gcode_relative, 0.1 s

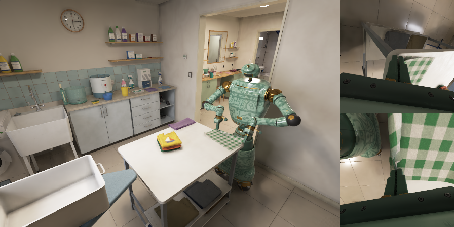R 362 -110 832, 1 -1 -100, 98 18 1, 2. L 374 193 822, 51 -1 -86, 86 0 51, 2. Base. Camera 1649 730 1637, -56 -72 -40, -78 62 -2

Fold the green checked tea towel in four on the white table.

T1 G91 G1 X0.0 Y0.0 Z-0.4 A0.0 B0.0 C0.0 S16.8
T2 G91 G1 X0.5 Y-0.2 Z0.9 A0.0 B0.0 C0.0 S17.1
